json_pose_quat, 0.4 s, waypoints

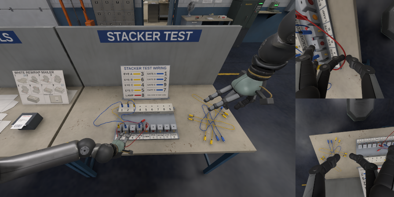R 443 -346 437, 0 0 -100, 0 100 0, 23, tips 0 -21 145, 23 103 129, 0 19 146, -23 103 129. L 426 152 71, 46 -15 -87, -84 22 -49, 0, tips 0 12 146, 23 -81 144, 0 -6 148, -23 -80 144. Base. Head 0 45. Camera 135 0 791, 70 0 -71, 0 -100 0
{"right": {"position": [0.443, -0.346, 0.437], "rotation": [0.001, 0.000, -1.000, 0.000], "gripper": 0.023, "thumb": [0.000, -0.021, 0.145], "index": [0.023, 0.103, 0.129], "middle": [0.000, 0.019, 0.146], "ring": [-0.023, 0.103, 0.129]}, "left": {"position": [0.426, 0.152, 0.071], "rotation": [0.143, -0.587, 0.769, -0.208], "gripper": 0.000, "thumb": [0.000, 0.012, 0.146], "index": [0.023, -0.081, 0.144], "middle": [0.000, -0.006, 0.148], "ring": [-0.023, -0.080, 0.144]}, "base": [0.000, 0.000, 0.000], "head": [0.000, 0.786]}

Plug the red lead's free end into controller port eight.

{"right": {"position": [0.443, -0.346, 0.436], "thumb": [0.000, -0.021, 0.144], "middle": [0.000, 0.020, 0.146]}, "left": {"position": [0.393, 0.102, 0.069], "rotation": [0.104, -0.613, 0.770, -0.146], "thumb": [0.000, -0.009, 0.137], "index": [0.023, -0.078, 0.145], "middle": [0.000, 0.022, 0.132], "ring": [-0.023, -0.078, 0.145]}}
